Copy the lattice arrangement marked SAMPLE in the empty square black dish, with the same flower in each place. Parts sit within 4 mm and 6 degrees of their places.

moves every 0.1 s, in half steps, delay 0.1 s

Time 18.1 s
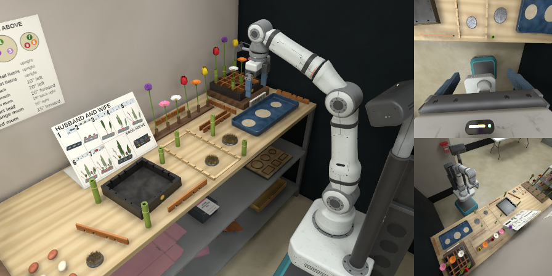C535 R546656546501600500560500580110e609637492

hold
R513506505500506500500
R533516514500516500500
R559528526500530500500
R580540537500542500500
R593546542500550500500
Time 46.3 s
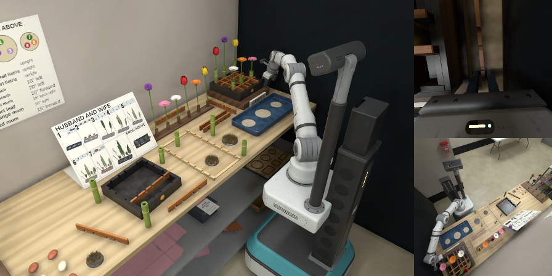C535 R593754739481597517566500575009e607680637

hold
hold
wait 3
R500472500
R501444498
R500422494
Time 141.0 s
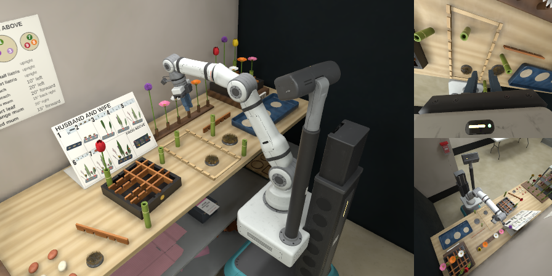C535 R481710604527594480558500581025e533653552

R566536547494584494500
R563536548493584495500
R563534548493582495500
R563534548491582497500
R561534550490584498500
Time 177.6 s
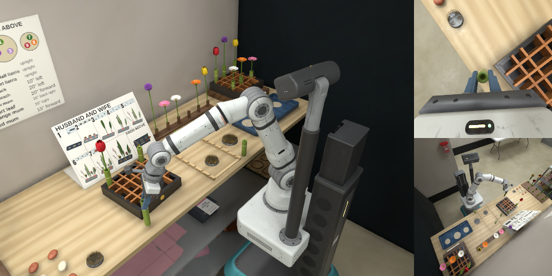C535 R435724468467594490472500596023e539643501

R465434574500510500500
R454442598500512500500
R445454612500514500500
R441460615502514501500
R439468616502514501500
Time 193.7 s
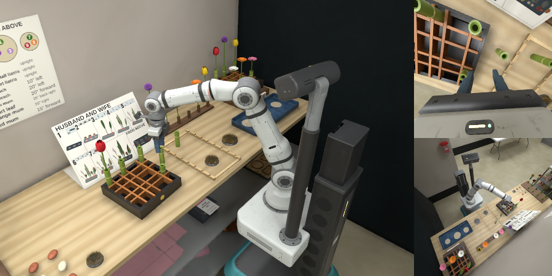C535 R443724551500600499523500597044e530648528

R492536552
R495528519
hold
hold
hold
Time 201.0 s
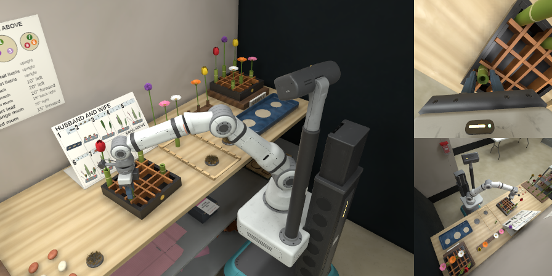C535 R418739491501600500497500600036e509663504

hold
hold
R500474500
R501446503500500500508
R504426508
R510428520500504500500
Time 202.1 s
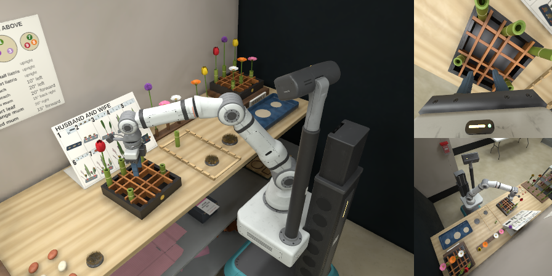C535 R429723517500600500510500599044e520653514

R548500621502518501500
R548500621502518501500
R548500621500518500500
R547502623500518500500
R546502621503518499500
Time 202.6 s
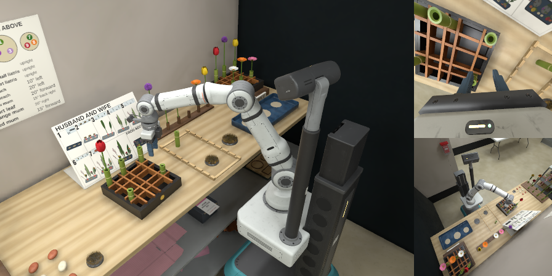C535 R439724546500600499524501597044e529648525

R548502621503518499500
R548500621500518500500
R548500621500518500500
R548500621501516498500
R546502619503516499500
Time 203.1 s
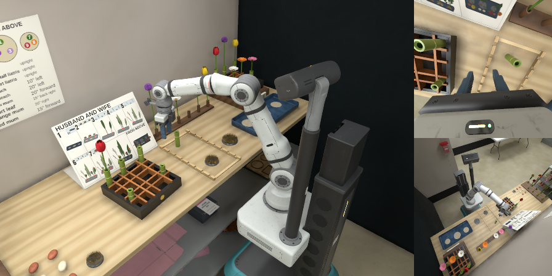C535 R452724577500600499539501592044e533648536

R543506609502516501500
R530520577502512501500
R517534542500506500500
R505526515
hold
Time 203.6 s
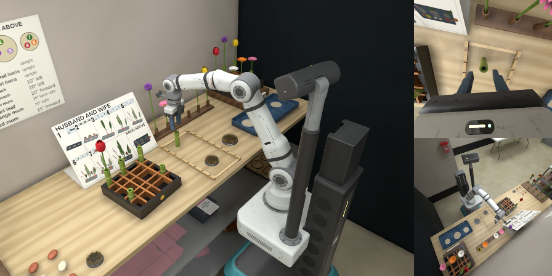C535 R458729594500600499547501588044e534650543

R500500500
hold
hold
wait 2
R501516498
R501534498
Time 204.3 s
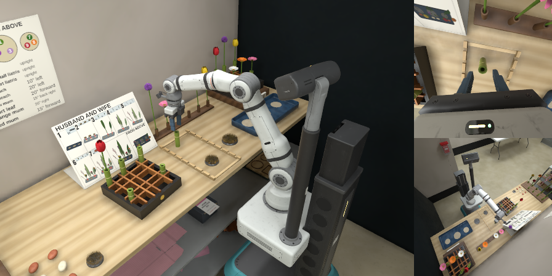C535 R458730594500600500547500588044e534650543

R501546498
R503544499
R503538499
R500530500
R500518500
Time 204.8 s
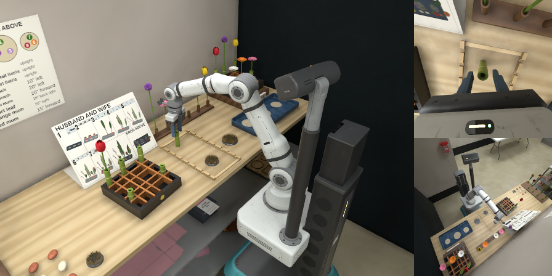C535 R459741594500600500547500588044e532651544

hold
R500500500
R500500500500500500460
R500500500500500500460
R500500500500500500460
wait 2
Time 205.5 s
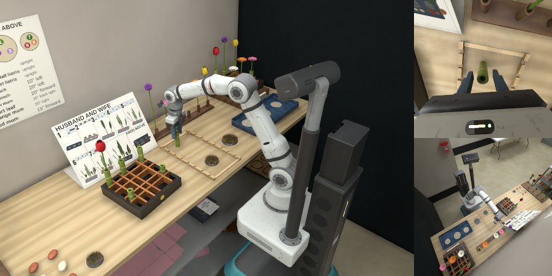C535 R459742594500600500547500588044e531651544

hold
R502498501500500500466
hold
hold
hold
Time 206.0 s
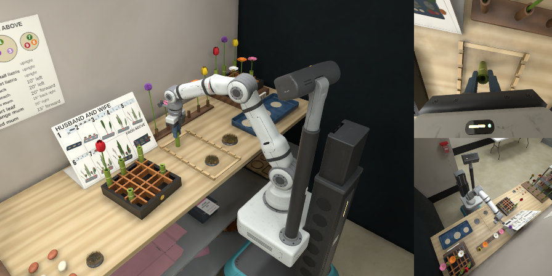C535 R459741594500600500547500588022e531651544

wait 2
R500474500
R499446496
R494428481
R485426460500498500500
R473428433501494498500
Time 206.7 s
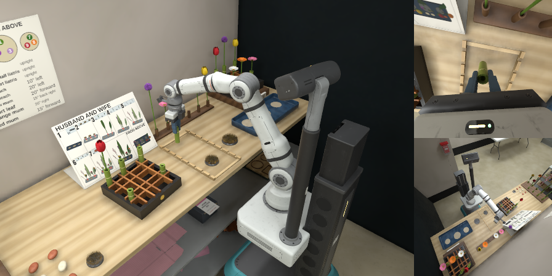C535 R458731592500600500547500588022e534649541

R464432406500492500500
R458440391500490500500
R458446387500490500500
R459460383498486499500
R461472379498482499500
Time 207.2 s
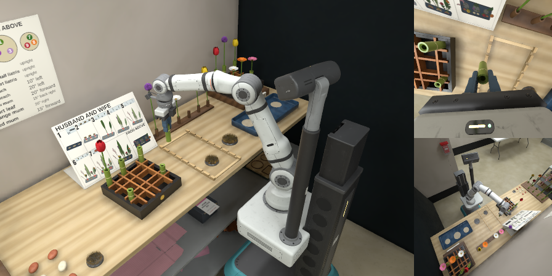C535 R447714564500600501538499592022e534646530

R461484378497478501500
R462492376499474502500
R462500376500472500500
R463504374498472499500
R465506374498472499500
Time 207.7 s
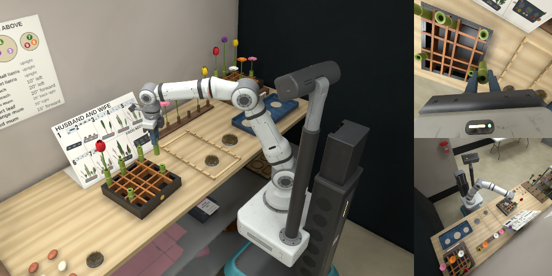C535 R438712535500600501519499598022e530647519

R466508377499472502500
R470526394499474502500
R477544415498480499500
R487552453498488499500
R494544481
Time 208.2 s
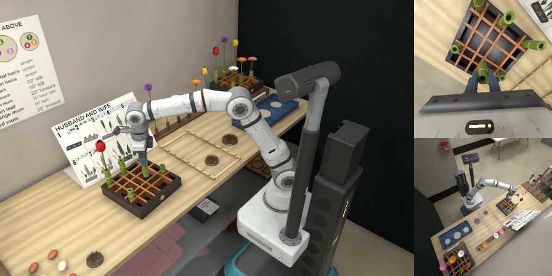C535 R431719508500600500498500600022e523651511

R499524497
hold
hold
hold
R500500500
hold
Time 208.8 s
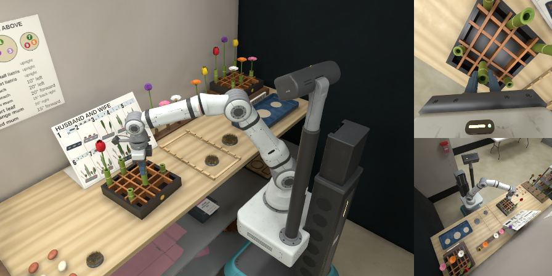C535 R431724507500600500497500600022e523651511

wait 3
R500508500
R500516500502500501500
R500520500
R500516500
R500514500
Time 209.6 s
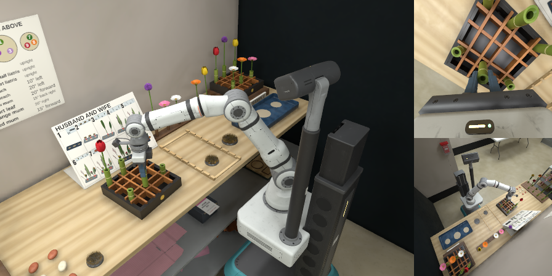C535 R431727507500600501497499600022e522651511

R500514500
R500512500
R500508500
hold
hold
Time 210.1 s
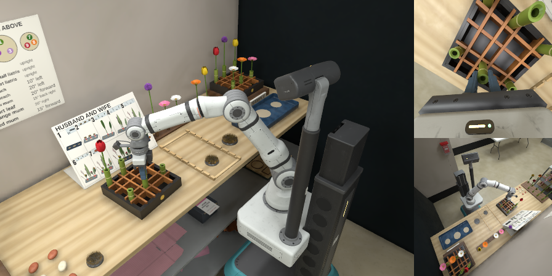C535 R431730507500600501497499600022e522652511

hold
R501522498
R501544498
R501550498
R500536500
R500520500
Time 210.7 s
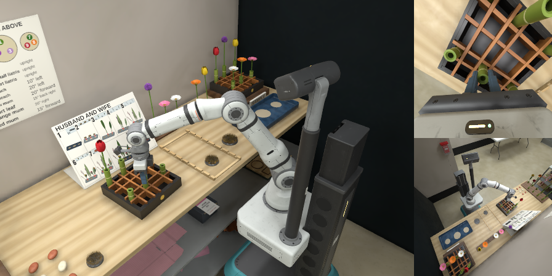C535 R431737507500600501497499600022e520653511

R500510500500500500514
hold
hold
hold
R500502500
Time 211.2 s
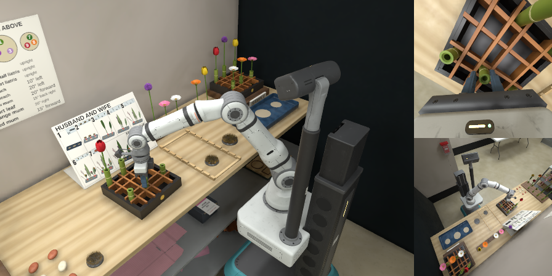C535 R431739507500600501497499600036e520653511

hold
hold
hold
hold
hold
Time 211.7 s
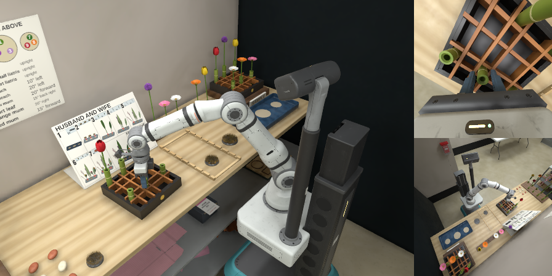C535 R431739507500600501497499600036e520653511

hold
hold
R500474500
R502448501
R504428508499500502500
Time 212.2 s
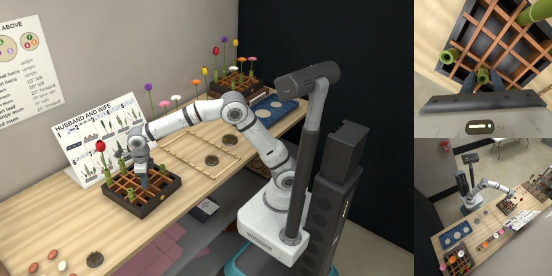C535 R431735507500600501497499600036e521652511

R510428520499502504500
R525446554499506508500
R541470587499508515500
R550490609500510517500
R552498615502510518500
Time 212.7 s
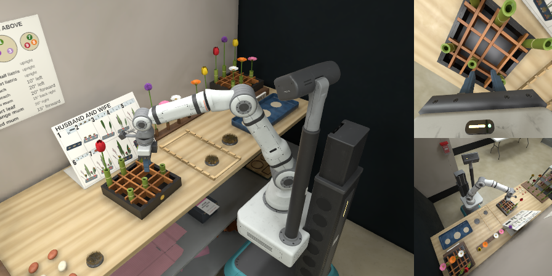C535 R438723523491600500502500600036e534645516

R554500615502510518500
R555500618502510518500
R555500618502510518500
R553500617502510518500
R555498618504510518500
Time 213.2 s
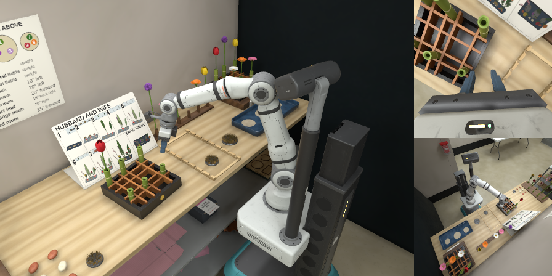C535 R450724550476597502510500600036e551639523

R555498620504512518500
R555498618504512518500
R553500619505510517500
R553500619505510517500
R555500620505510517500
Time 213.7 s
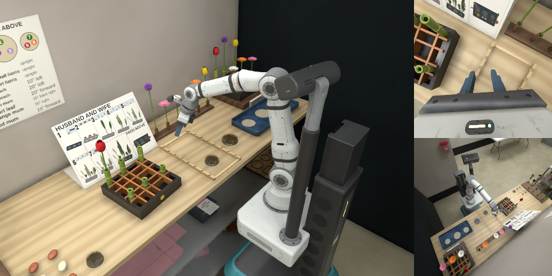C535 R464723580461592507519500598036e560637527

R555498618505512517500
R555498618507512517500
R555498620507510517500
R555498620507510517500
R555500620507510517500
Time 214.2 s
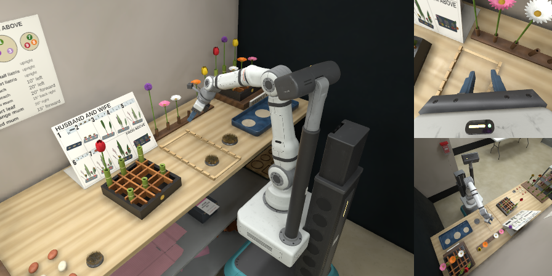C535 R480723614447583515528500596036e562638535

R555500620507512517500
R556498620507512517500
R555498620507512517500
R555498618508510518500
R555498620509510516500
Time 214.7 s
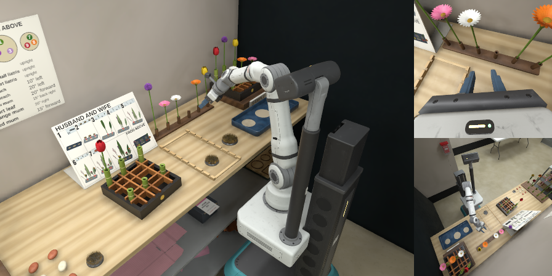C535 R494723644436573525537501593036e562643550

R556496620509510516500
R557496618508512518500
R556498616508512518500
R547498611507510515500
R517498587505506510500
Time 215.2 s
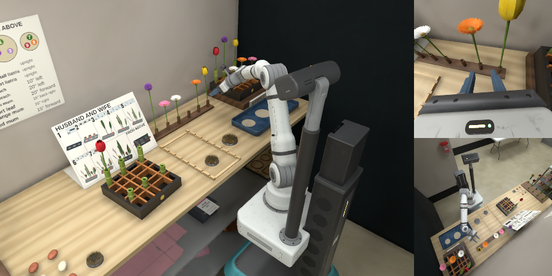C535 R507722672430562535545500589036e566652568

R490498558504504506500
R482498525
R491498507
hold
hold
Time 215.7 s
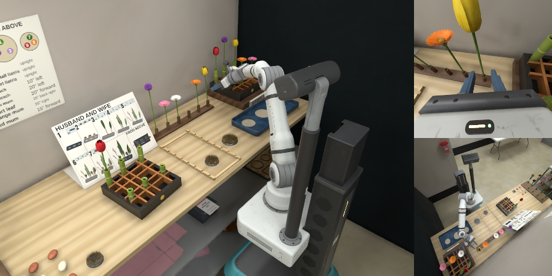C535 R506722682428559538547500588036e565656574

hold
hold
hold
R484500509
R469502516
R458504521
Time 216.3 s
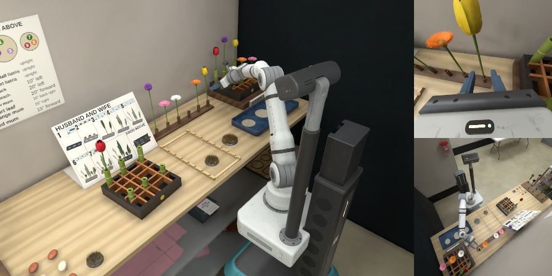C535 R503722684429559538547500588036e563657575

R458500521
R463498519
R471500515
R484498509
hold
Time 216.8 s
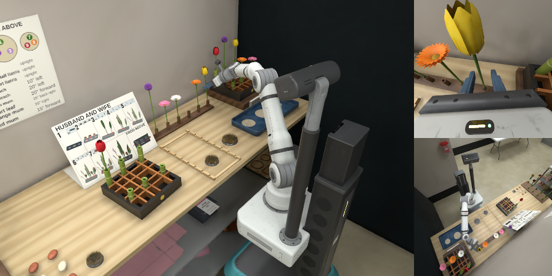C535 R495722688429559538547500588036e559661579

hold
R501500498500500500464
hold
R500500500
hold
hold
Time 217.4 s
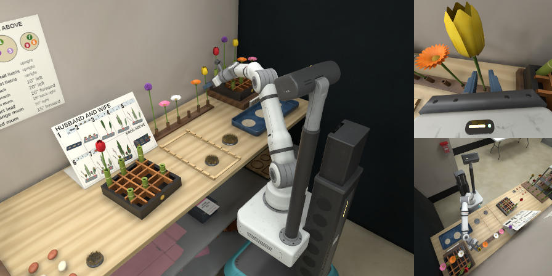C535 R495722688429559538547500588012e559661579

hold
hold
hold
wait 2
R500472500
R497442501
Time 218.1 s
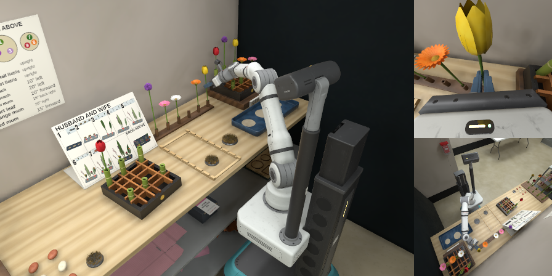C535 R495722688429559538547500588004e559661579

R496420499
R497416497499502497500
R498414487496508494500
R500414470493514489500
R500416441486524480500
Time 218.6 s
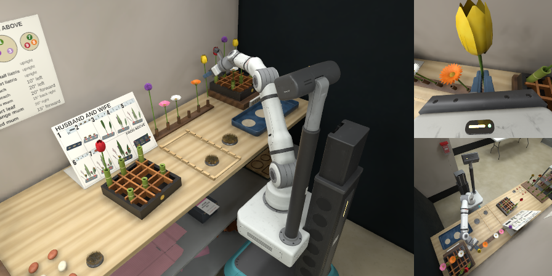C535 R495702687432562539550501587004e559656573

R497422414480534472500
R482436396482538474500
R464454389485536482500
R446470385489532490500
R438478384493528495500
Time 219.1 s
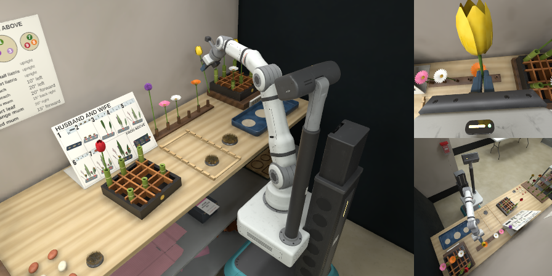C535 R490686663457578546573500569004e556644551

R431484386496524499500
R429488389497524501500
R427488391499524502500
R427490391499522502500
R428490389499522502500
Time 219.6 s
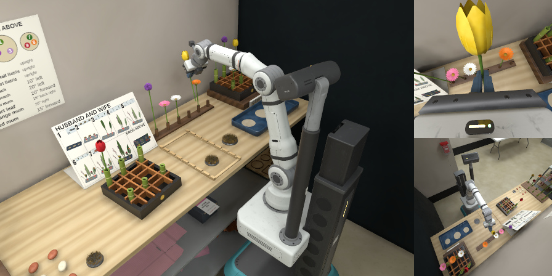C535 R470682631470579554587500549004e555640535

R427490391499522502500
R428490389502522501500
R428492389502522501500
R431494386504522501500
R435496385505520504500
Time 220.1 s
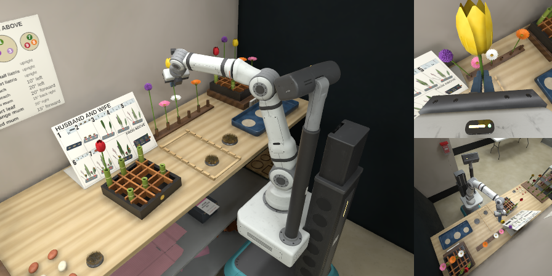C535 R451679603481577561595500531004e547641528

R438498384508518503500
R440498383509516503500
R444502380512516502500
R448502379514514503500
R451506378514512503500
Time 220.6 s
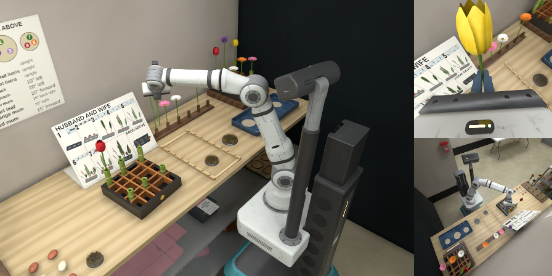C535 R438679575488571569598500517004e536644519

R454506379516510504500
R455506377518512502500
R454506379518512502500
R454514386517510500500
R460522405517510500500
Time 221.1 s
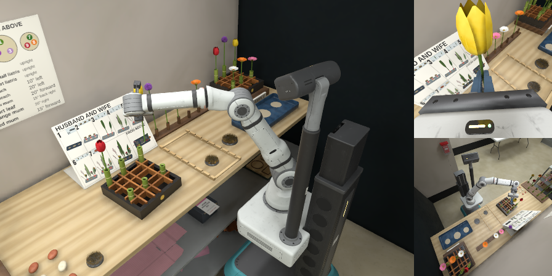C535 R425681541494559581600500507004e520653506

R473530452
R485534499506504500500
R498522518
hold
hold
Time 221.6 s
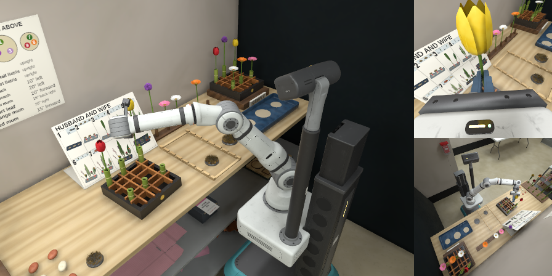C535 R421687536498554584600500503004e514658502

hold
hold
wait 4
R499500521
R498502542502500501500
R498504559
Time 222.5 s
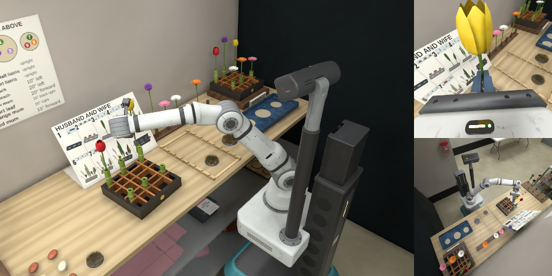C535 R421687540497553585600500503004e514658504

R499504557502500501500
R498508546502500501500
R499516532
R499520515503498499500
R500522506
